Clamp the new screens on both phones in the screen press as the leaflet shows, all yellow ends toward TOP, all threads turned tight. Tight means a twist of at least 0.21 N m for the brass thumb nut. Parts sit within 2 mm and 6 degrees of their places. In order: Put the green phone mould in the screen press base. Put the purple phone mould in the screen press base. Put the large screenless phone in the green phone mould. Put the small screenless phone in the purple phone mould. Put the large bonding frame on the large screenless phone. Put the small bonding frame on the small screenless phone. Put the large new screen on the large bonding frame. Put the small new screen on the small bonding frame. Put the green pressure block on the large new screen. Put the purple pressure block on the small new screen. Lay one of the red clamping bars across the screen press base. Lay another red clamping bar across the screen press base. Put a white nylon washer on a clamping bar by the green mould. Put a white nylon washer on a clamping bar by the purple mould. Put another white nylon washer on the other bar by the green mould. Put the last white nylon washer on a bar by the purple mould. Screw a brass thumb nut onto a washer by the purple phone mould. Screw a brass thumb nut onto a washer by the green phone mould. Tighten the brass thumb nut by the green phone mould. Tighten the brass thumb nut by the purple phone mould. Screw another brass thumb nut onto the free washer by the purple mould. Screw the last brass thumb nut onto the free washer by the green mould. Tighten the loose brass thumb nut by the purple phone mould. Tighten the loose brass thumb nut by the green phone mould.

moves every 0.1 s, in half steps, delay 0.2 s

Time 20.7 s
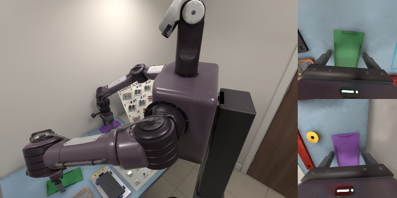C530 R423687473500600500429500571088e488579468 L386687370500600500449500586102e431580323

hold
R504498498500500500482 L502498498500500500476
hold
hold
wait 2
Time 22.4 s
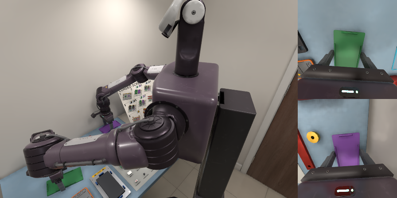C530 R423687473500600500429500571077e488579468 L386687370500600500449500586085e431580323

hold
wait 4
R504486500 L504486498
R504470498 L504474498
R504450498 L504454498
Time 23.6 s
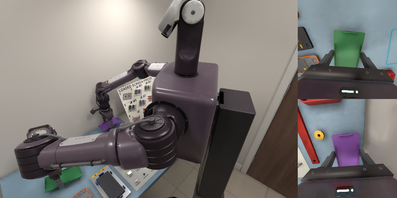C530 R424676472500600500429500571077e492571475 L386676371500600501450500586085e429573317

R561476443e530482529 L561472541500518500500e499482516
R570490436 L574486548500522500500e498494522
R574496434 L580494555500524498500e502498528
R575500446 L584498555500524498500
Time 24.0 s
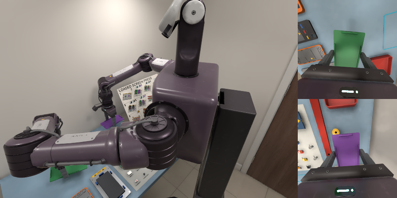C530 R435667462500600501429499571077e500566482 L397668378500600500461500592085e429568317

R571500468 L584498555500526500500
R561498493 L584498557500526500500
R547498512 L584498557500524500500
R532498521 L584498555502524500500
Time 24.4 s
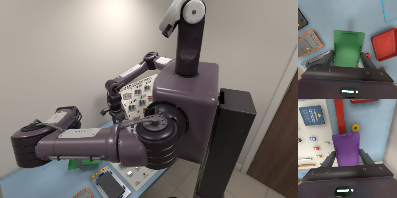C530 R450667452500600500429500571077e508566488 L416667391500600500479500598085e429569325

R520500520 L584498555502526498500
R509498509 L582498555500526498500
L578498553500524500500
L571498544500522500500
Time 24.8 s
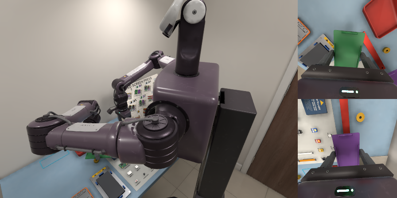C530 R456668457500600500429500571077e514566490 L434667404501600501499499600085e431570337

L559498537500518500500e518498550
R502498498 L540498525502512500500
L525498514502508500500
L514498503
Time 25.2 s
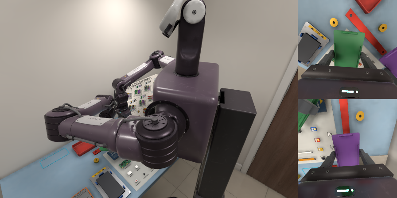C530 R456667457500600500429500571077e513566490 L448667414500600500514500599085e435570347

R500498496
hold
hold
hold
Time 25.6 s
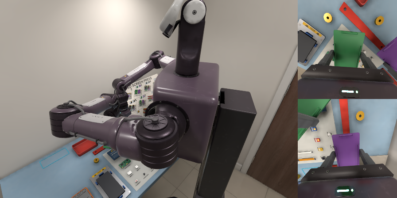C530 R456667457500600500429500571077e513566490 L450667415500600501516499599085e435571348

hold
R500498498
hold
hold
R500498496
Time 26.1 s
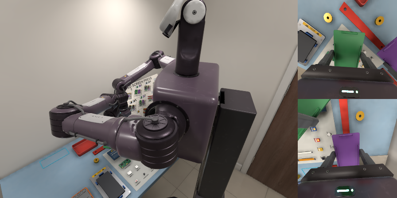C530 R456668457500600500429500571077e513566490 L450667415501600501516499599085e435571348

hold
hold
B499498499
B497493494
B494486488
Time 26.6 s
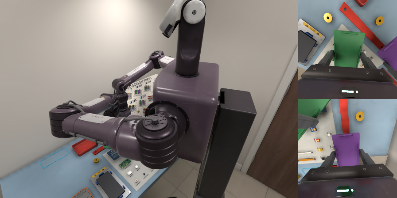C530 R456668457500600500429500571077e514566490 L450667415501600501516499599085e435571348

R506498502 L506498502 B491479481
B488472475
B485466469
B483460464
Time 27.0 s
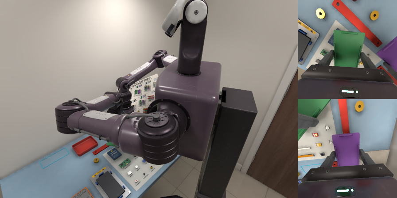C530 R466667465501600501432500574077e528566498 L458667424501600501521499598085e442571361

B481456460
B478452456
B476448453
B475446451
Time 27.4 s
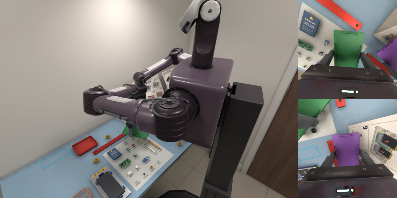C530 R493668488500600500442500581077e560566514 L480667448501600501532499595085e457571387

B475445450
B474444449
L498498496500500500500 B474444449
B475446451
